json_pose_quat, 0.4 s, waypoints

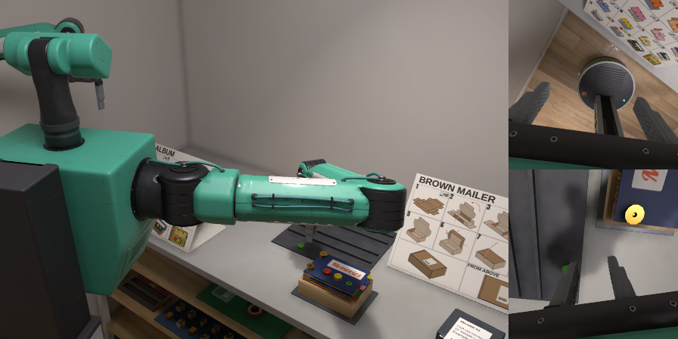R 446 -490 111, 0 -1 -100, -99 15 0, 38. L 454 212 471, 0 0 -100, 0 -100 0, 110. Base. Camera -703 -574 893, 87 20 -44, 22 -98 0
{"right": {"position": [0.446, -0.490, 0.111], "rotation": [0.003, 0.653, -0.758, 0.003], "gripper": 0.038}, "left": {"position": [0.454, 0.212, 0.471], "rotation": [0.000, -1.000, 0.000, 0.001], "gripper": 0.110}, "base": [0.000, 0.000, 0.000]}

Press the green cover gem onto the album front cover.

{"right": {"position": [0.516, -0.454, 0.053], "rotation": [-0.002, 0.734, -0.679, 0.006]}, "left": {"rotation": [0.000, -1.000, 0.000, 0.002]}}
